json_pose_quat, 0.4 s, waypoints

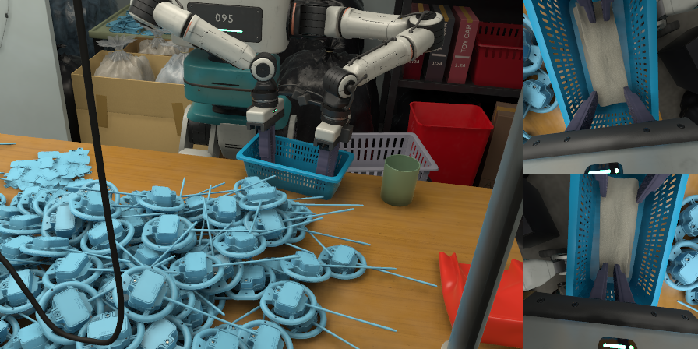R 368 166 20, 11 10 -99, 96 -26 8, 13. L 409 313 20, 3 -4 -100, -97 25 -4, 58. Camera 1611 334 749, -85 -13 -52, -17 99 3
{"right": {"position": [0.368, 0.166, 0.020], "rotation": [0.005, -0.790, -0.608, -0.075], "gripper": 0.013}, "left": {"position": [0.409, 0.313, 0.020], "rotation": [0.001, -0.611, 0.791, -0.027], "gripper": 0.058}}

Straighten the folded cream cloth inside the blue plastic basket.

{"right": {"position": [0.369, 0.166, 0.025], "rotation": [0.012, -0.790, -0.610, -0.067]}, "left": {"position": [0.415, 0.312, 0.025], "rotation": [-0.007, -0.611, 0.791, -0.023], "gripper": 0.059}}
